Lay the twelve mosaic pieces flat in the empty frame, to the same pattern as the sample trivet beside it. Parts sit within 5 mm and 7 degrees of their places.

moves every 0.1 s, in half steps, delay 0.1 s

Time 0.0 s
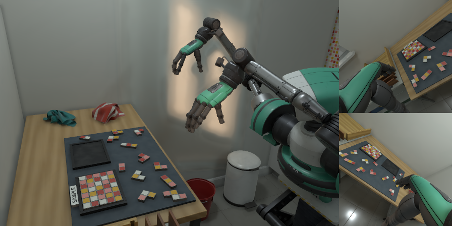C523 R517575548500600500408500460096t515488623i521606624m504606625r487607622l472604602e592587583 L526591448500600500592500539096t515512623i521394624m504394625r487393622l472396602e598570393

hold
R502494501 L502494501
R504480502e493494505 L504480502e501488503
R506464501499500502500e489480508 L505462503499500502500e504472504
R507450504e495464511 L507446504e510456507
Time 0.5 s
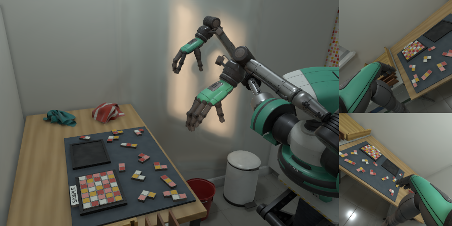C523 R518573548500600500408500460096t515488623i521606624m504606625r487607622l472604602e591587583 L527588448500600500592500539096t515512623i521394624m504394625r487393622l472396602e598569393

R507444504e500448504 L506442501e511452510
R504444502e503444504 L503444499e511452510
R499450497e504446504 L498452499e509454509
R496454498e504448504 L498454499e510454507
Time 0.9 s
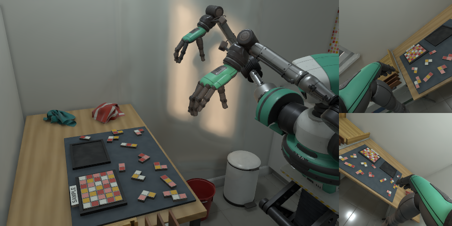C523 R519562549499600500408499460096t515488623i521606624m504606625r487607622l472604602e591577584 L528577449499600499592501539096t515512623i521394624m504394625r487393622l472396602e601560395

R498454499e506448505 L498456499e512454508
R500454500e507450504 L500456500e510456507
R500458500e506452505 L500460500e508458506
R498458499e504450504 L498458499e508456506
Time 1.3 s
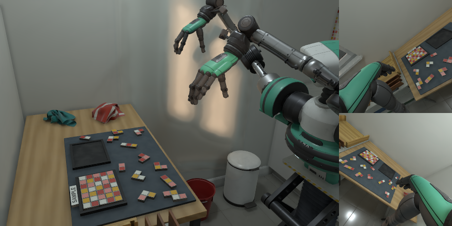C523 R519552549499600500408499460096t515488623i521606624m504606625r487607622l472604602e592566585 L527567449499600499592501540096t515512623i521394624m504394625r487393622l472396602e603550397

R496456498e505448503 L496458498e509454509
R496458498e504450502 L496460498e507458508
R496470498e500462504 L496472498e505466503
R496486498501500498500e497478505 L496486498501500498500e501478498
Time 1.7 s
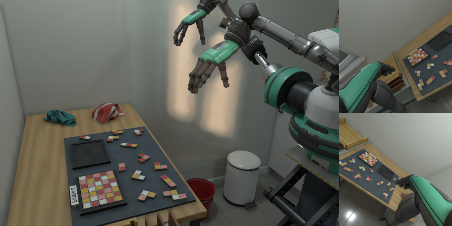C523 R518544549499600500408499460096t515488623i521606624m504606625r487607622l472604602e593556586 L527559448499600499592501540096t515512623i521394624m504394625r487393622l472396602e604542398

R496498498
hold
R498500499
L501496498
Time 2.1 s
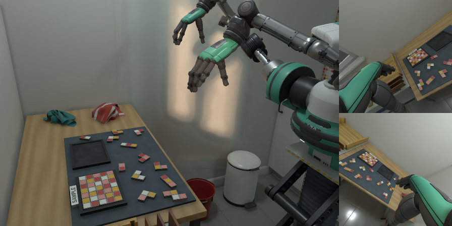C523 R517544548500600500408500460096t515488623i521606624m504606625r487607622l472604602e593553587 L526559448501600500592500540096t515512623i521394624m504394625r487393622l472396602e604539398

hold
hold
B503498500
B509494500
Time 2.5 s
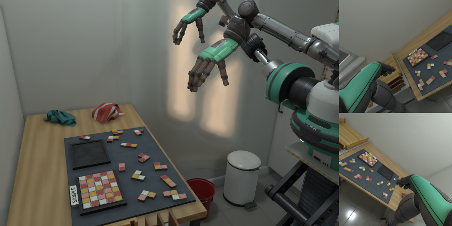C523 R517543548500600500408500460096t515488623i521606624m504606625r487607622l472604602e593553587 L527559448500600500592500540096t515512623i521394624m504394625r487393622l472396602e604539398

B516489500
B522484500
B527480500
B532477500
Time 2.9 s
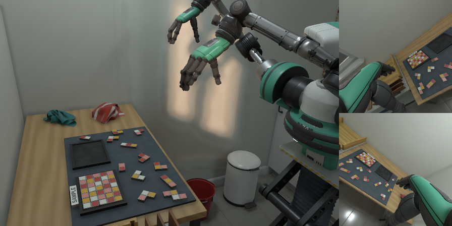C523 R510543550500600500408500460096t515488623i521606624m504606625r487607622l472604602e587553588 L519559450500600500592500540096t515512623i521394624m504394625r487393622l472396602e598539400

B536475500
B540472499
B542470499
B544469500
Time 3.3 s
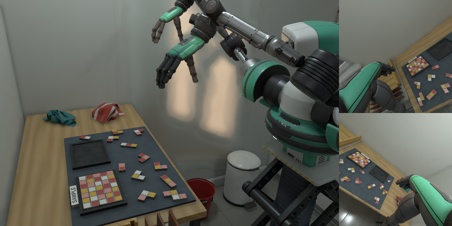C523 R492543554500600500408500460096t515488623i521606624m504606625r487607622l472604602e570553591 L501559454500600500592500539096t515512623i521394624m504394625r487393622l472396602e581539403

B545469500
B545468500
B544469499
B542471500
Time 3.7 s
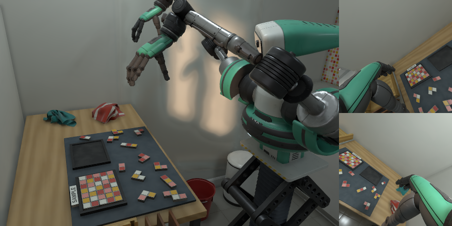C523 R470543559500600500408500460096t515488623i521606624m504606625r487607622l472604602e548553596 L479559458500600500592500539096t515512623i521394624m504394625r487393622l472396602e559539408

B539473500
B535475500
B530478500
B525482500
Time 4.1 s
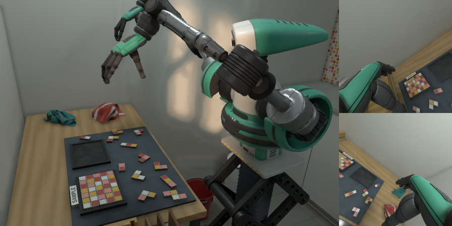C523 R451544562500600500408500460096t515488623i521606624m504606625r487607622l472604602e529553600 L460559462501600500592500539096t515512623i521394624m504394625r487393622l472396602e540539412

B519486500
B514491500
B507495500
hold
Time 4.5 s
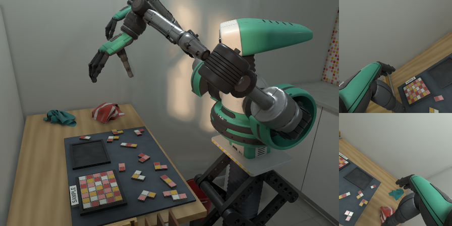C523 R443544565500600500408500460096t515488623i521606624m504606625r487607622l472604602e519553602 L451559464501600500592500539096t515512623i521394624m504394625r487393622l472396602e530539414

hold
hold
hold
hold
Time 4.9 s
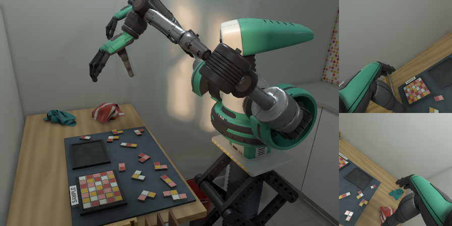C523 R444543564500600500408500460096t515488623i521606624m504606625r487607622l472604602e519553602 L452558464500600500592500539096t515512623i521394624m504394625r487393622l472396602e530539414

hold
hold
hold
hold
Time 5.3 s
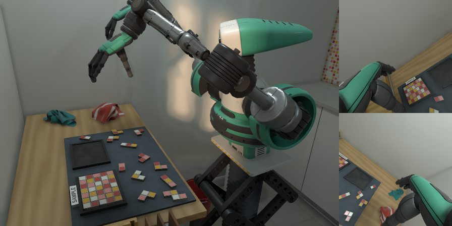C523 R443543564500600500408500460096t515488623i521606624m504606625r487607622l472604602e519553602 L452559464500600500592500539096t515512623i521394624m504394625r487393622l472396602e530539414

Rm500498500
Ri498500500m500481499r500489501l500498501
Ri496500500m500456485r500458494l502476507
Ri495500500m502445462r502437467l506446496
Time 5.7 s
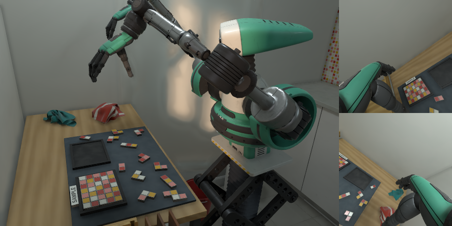C523 R443543564500600500408500460096t515488623i520606624m504594625r487600622l472602603e519553602 L452559464500600500592500539096t515512623i521394624m504394625r487393622l472396602e530539414

Rm502458456r503449447l507439468
Ri498500500m502482469r502476456l505461455
Rr501496479l501489465
Rm500499494l500501483
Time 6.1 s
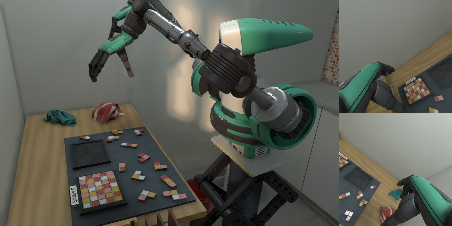C523 R443543564500600500408500460071t515488623i516604624m506544580r490539572l479538570e519553602 L452559464500600500592500539096t515512623i521394624m504394625r487393622l472396602e530539414

Rm500500495r500500498
R499502497r500501496l501500497
R495510493500498500500
R487524485501494498500r500500498
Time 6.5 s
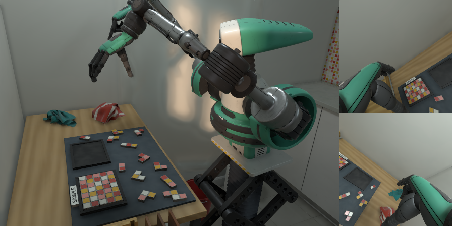C523 R443544564500600500408500460072t515488623i516605624m506544575r490540568l479539560e519553602 L452559464500600500592500539096t515512623i521394624m504394625r487393622l472396602e530539414

R479542474502490496500r500500499e476522499
R474560463503486495500e467534499
R471578455503484495500e462546501
R472592448503482495500e462554501
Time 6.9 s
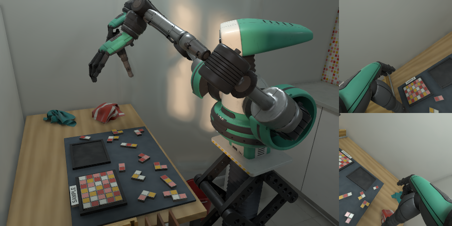C523 R439553558502600502412503453072t515488623i516605624m506544574r490540566l479539560e515557602 L452559464500600500592500539096t515512623i521394624m504394625r487393622l472396602e530539414

R476606446500480496500e463568502
R482618446498480495500e470580503
R491624451494482495500
R501626458493484496500
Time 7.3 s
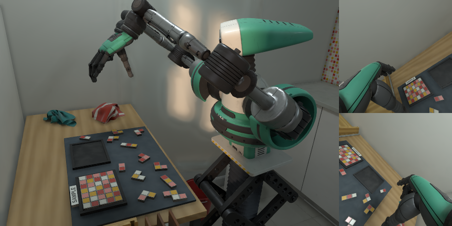C523 R434575548506600502419506442072t515488623i516606624m506544574r490540566l479539560e507569603 L452559464500600500592500539096t515512623i521394624m504394625r487393622l472396602e530539414

R512626466490488497500e506604505
R521624475489492499500e527600509
R530618488491496500500e547592512
R538608501493500501500e558588509
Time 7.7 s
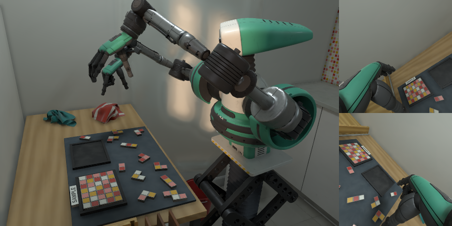C523 R437600541508600496424503435072t515488623i516606624m506544574r490540566l479539560e509589604 L452559464500600500592500539096t515512623i521394624m504394625r487393622l472396602e530539414

R544598511495504502500e572578509
R548588521496508503500e584562510
R550576529500510504500e591546509
R549562536503512504500e592532508
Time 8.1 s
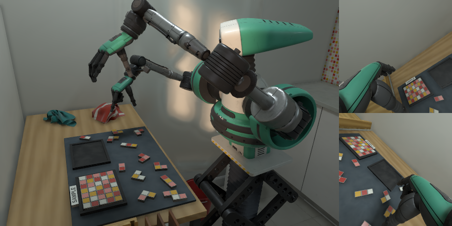C523 R445620544505600492422499438072t515488623i516606624m506544574r490540566l479539560e523605606 L452559464500600500592500539096t515512623i521394624m504394625r487393622l472396602e530539414

R548550537504512504500e589520504
R547542536507512504500e581508502
R540532533507512504500e572502500
R532524529508510502500e558496500
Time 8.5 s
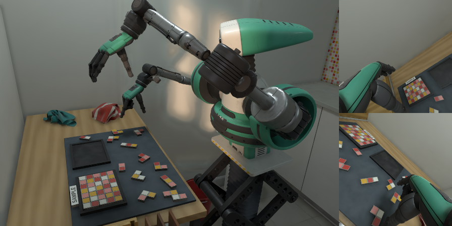C523 R455630551502600495417499445072t515488623i516606624m506544574r490540566l479539560e541610606 L452559464500600500592500539096t515512623i521394624m504394625r487393622l472396602e530539414

R526516524508506502500e545494500
R521510517506504501500e531494500
R512504508e518496500
hold
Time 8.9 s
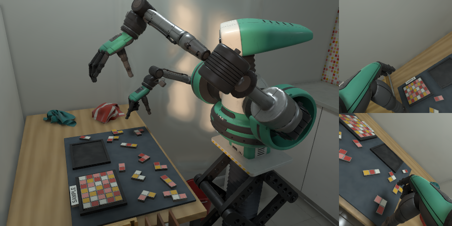C523 R459633556500600500414500449072t515488623i516606624m506544574r490540566l479539560e551609606 L452559464500600500592500539096t515512623i521394624m504394625r487393622l472396602e530539414

R500500500
hold
hold
R500510500t500501500i500499500
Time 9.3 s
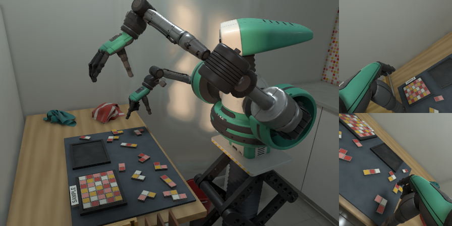C523 R460633556500600500414500449072t515488623i516606624m506544574r490540566l479539560e551609606 L452559464500600500592500539096t515512623i521394624m504394625r487393622l472396602e530539414

R500520500502500501500t500506502i500494502e505516494
R500526500t500512501i500489501e507524490
R501524498t500514500i500485498e505524489
R500522500t500511498i500488496
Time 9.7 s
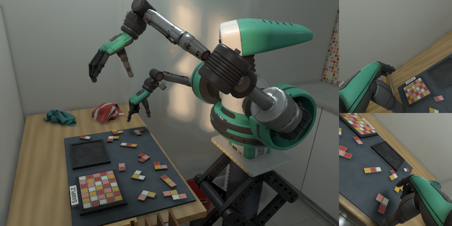C523 R459637556500600500414500449058t515497625i516596626m506544574r490540566l479539560e552611605 L452559464500600500592500539096t515512623i521394624m504394625r487393622l472396602e530539414

R500522500t500509493i500491491
R500522500t500506493i500495492
R500522500i500496492
R502522501t499503493
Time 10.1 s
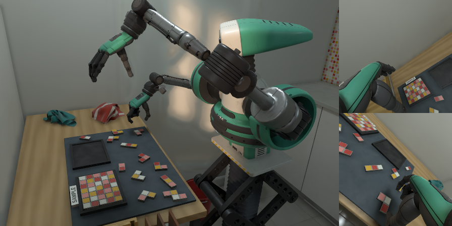C523 R459641556500600500414500449040t516509618i516583616m506544574r490540566l479539560e553613604 L452559464500600500592500539096t515512623i521394624m504394625r487393622l472396602e530539414

R502522501t500507498i500495500m500500499r500500499l500500499
R501520498t499502496i499500500m501500500r500500499
R501520498t500500498m501500500r500501500
R500518500m500500501r500500501
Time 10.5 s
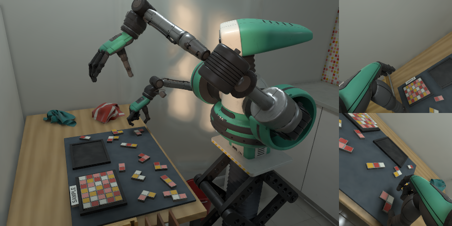C523 R460646556500600500414500449034t515513613i515581614m506544574r490540566l479539559e555614603 L452559464500600500592500539096t515512623i521394624m504394625r487393622l472396602e530539414

R500518500l500500501
R500518500
R500518500
R500516500
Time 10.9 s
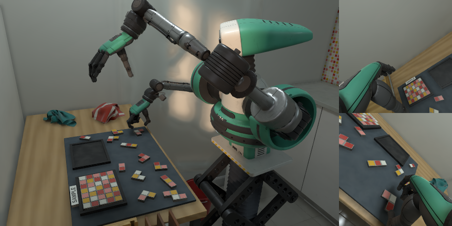C523 R459650556500600500414500449036t515512612i515582613m506544575r490540567l479539560e555614603 L452559464500600500592500539096t515512623i521394624m504394625r487393622l472396602e530539414

R500514500
R502512501r500500499
R502510501
hold
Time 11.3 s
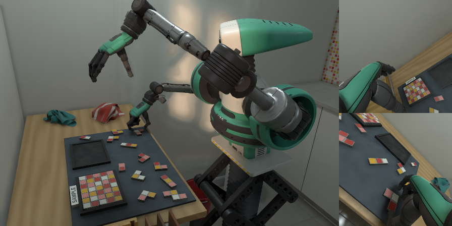C523 R460652556500600500414500449036t515512612i515582613m506544575r490540566l479539560e556614602 L452559464500600500592500539096t515512623i521394624m504394625r487393622l472396602e530539414

hold
hold
R501506498
R502512496
R502510496
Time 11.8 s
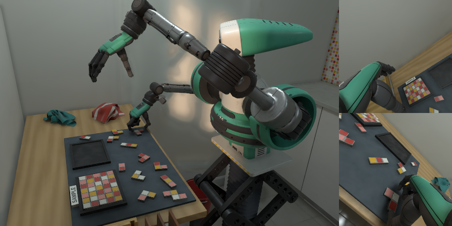C523 R460653556500600500414500449036t515512612i515582613m506544575r490540566l479539560e556615602 L452559464500600500592500539096t515512623i521394624m504394625r487393622l472396602e530539414

hold
hold
hold
R500508500t501505495i501495494
R500516500500498500500
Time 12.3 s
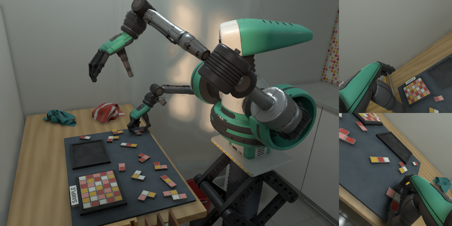C523 R460655555500600500414500449036t515512612i515582613m506544575r490540566l479539560e557615602 L452559464500600500592500539096t515512623i521394624m504394625r487393622l472396602e530539414

hold
Rt501504498i501497499
Rt500499500i501495500
Ri500498500
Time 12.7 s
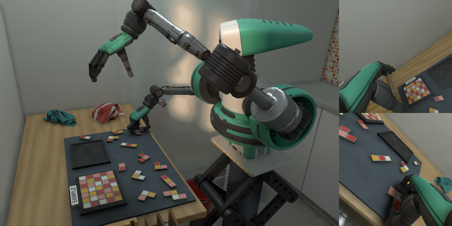C523 R460657555500600500415500448028t516517607i516577608m506544575r490540566l479539560e557615602 L452559464500600500592500539096t515512623i521394624m504394625r487393622l472396602e530539414

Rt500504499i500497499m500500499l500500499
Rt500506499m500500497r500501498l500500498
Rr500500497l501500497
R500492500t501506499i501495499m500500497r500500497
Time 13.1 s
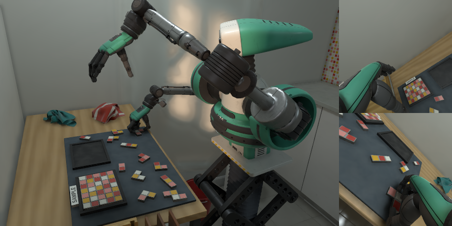C523 R460657555500600500415500448027t516517607i516576608m506544574r490540565l478539559e557615602 L452559464500600500592500539096t515512623i521394624m504394625r487393622l472396602e530539414

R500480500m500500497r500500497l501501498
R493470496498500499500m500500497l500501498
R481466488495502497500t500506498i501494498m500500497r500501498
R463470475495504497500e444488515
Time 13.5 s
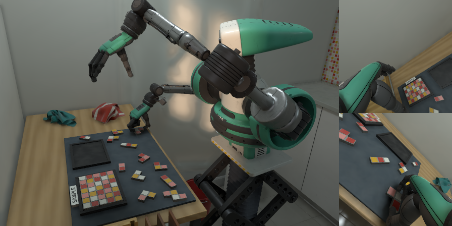C523 R459653555500600500414500448026t517518607i517575608m506544570r490540562l479540556e556615602 L452559464500600500592500539096t515512623i521394624m504394625r487393622l472396602e530539414

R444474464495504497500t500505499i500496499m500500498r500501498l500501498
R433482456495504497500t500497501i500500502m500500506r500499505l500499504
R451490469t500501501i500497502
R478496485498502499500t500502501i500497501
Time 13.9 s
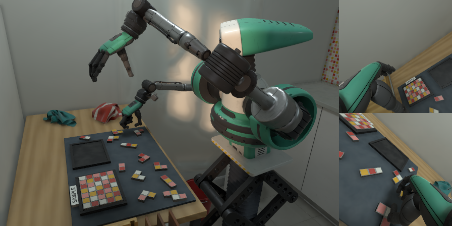C523 R450648549502600496413500450016t517525605i517569606m506544569r490541561l479540555e541612605 L452559464500600500592500539096t515512623i521394624m504394625r487393622l472396602e530539414

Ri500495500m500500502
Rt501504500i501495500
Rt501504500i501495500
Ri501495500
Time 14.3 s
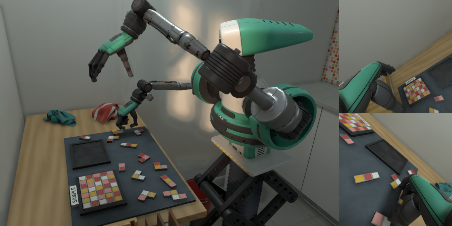C523 R447648547503600495413500451012t517527606i518565608m506543574r490540566l479539559e538611606 L452559464500600500592500539096t515512623i521394624m504394625r487393622l472396602e530539414

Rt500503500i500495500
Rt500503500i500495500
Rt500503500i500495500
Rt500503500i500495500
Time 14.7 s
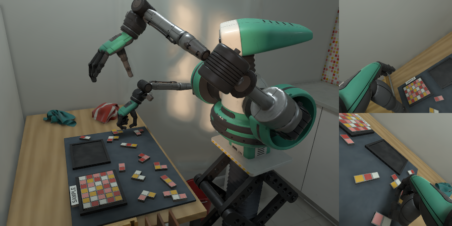C523 R447648547503600495413500451005t517531606i518559608m506543574r490540566l479539559e538611606 L452559464500600500592500539096t515512623i521394624m504394625r487393622l472396602e530539414

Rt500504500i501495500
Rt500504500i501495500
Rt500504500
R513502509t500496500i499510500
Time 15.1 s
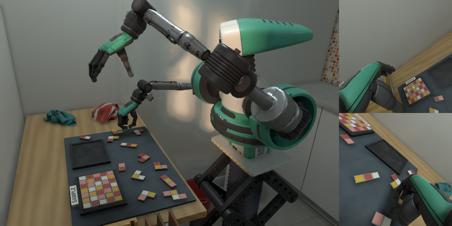C523 R447648547503600495413500451000t517535607i519553608m506543574r490540566l479539559e538611606 L452559464500600500592500539096t515512623i521394624m504394625r487393622l472396602e530539414

R540510527500498500500t500490500i498516500
R555516538t499484500i497520500
R548516533500498500500t497483501i497518500
R532512520t497486505i498516505
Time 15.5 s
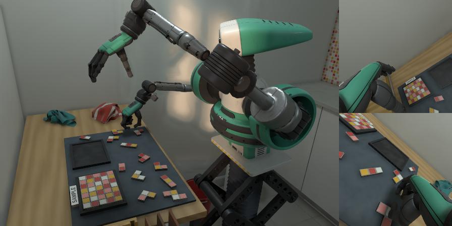C523 R453650551503600495413500450013t517527607i518567608m506544574r490540566l479539559e547614604 L452559464500600500592500539096t515512623i521394624m504394625r487393622l472396602e530539414

R519508512503498499500t498490505
R512506508504498500500t500494504i499505504
R508504506505498503500t500497502
R509504504505500503500
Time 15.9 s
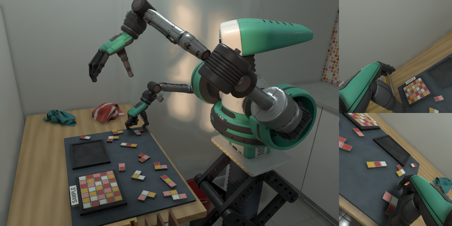C523 R458652554502600497414500449035t515512612i515583613m506544574r490540566l479539559e553615603 L452559464500600500592500539096t515512623i521394624m504394625r487393622l472396602e530539414

R507502504505500503500
R505502503504500502500
R504500502
hold
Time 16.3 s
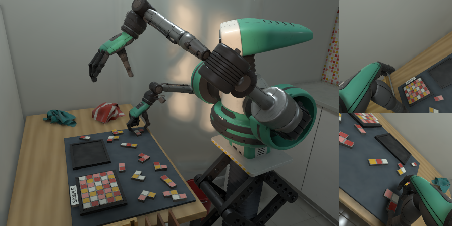C523 R459652555500600500414500449037t515511613i515583614m506544574r490540566l479539559e556615602 L452559464500600500592500539096t515512623i521394624m504394625r487393622l472396602e530539414

hold
hold
R500508500
R501516498
R501514498
